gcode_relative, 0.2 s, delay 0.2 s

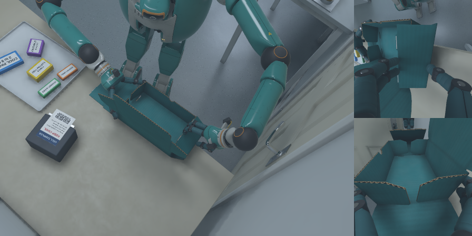R 456 68 890, 30 89 -34, 95 -31 3, 126, tips 0 -93 134, 12 92 135, -12 89 137. L 528 325 955, -14 -54 -83, 22 80 -56, 52, tips 0 35 146, 12 -34 146, -12 -34 147. Base. Camera 992 248 1963, -45 0 -89, -34 93 17

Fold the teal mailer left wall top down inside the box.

T2 G91 G1 X-3.2 Y-11.5 Z-5.6 A-1.6 B0.2 C0.1 S52.6
